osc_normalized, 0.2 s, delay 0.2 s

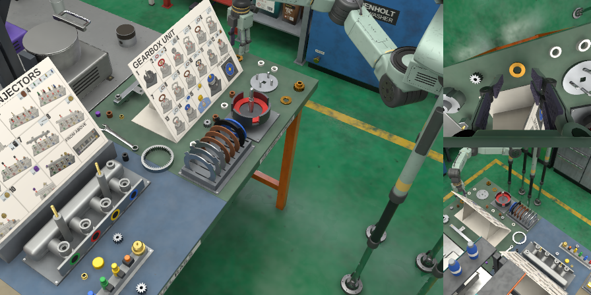R 835 -27 64, 2 6 -100, -96 28 0, 54. Base. Camera 118 1185 1143, 35 -54 -77, -84 -54 -1

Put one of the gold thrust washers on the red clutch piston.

[0.005, 0.001, -0.082, 0.000, 0.000, 0.000, 0.11, 0.000, 0.000, 0.000]
